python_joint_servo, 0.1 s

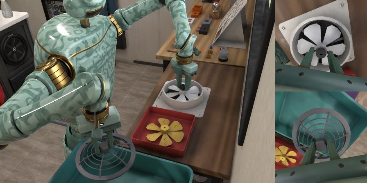R joints 124 83 -87 118 -131 139 -151, 401 -411 153, 1 0 -100, -72 -70 0, 31. L joints 136 16 -125 96 143 -76 143, 515 77 71, 0 -1 -100, 85 -53 0, 38. Torso joints 221. Base. Camera 725 -830 714, -35 73 -58, 92 38 -7
right.servo_j([2.157, 1.453, -1.523, 2.052, -2.282, 2.432, -2.641])
right.gripper.move(0.031)
left.servo_j([2.369, 0.283, -2.185, 1.683, 2.488, -1.334, 2.495])
left.gripper.move(0.038)
torso.move(0.221)
base.move(0.000, 0.000, 0.000)

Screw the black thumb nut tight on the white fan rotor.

right.gripper.move(0.000)
left.servo_j([2.366, 0.281, -2.185, 1.681, 2.488, -1.333, 2.495])
left.gripper.move(0.000)
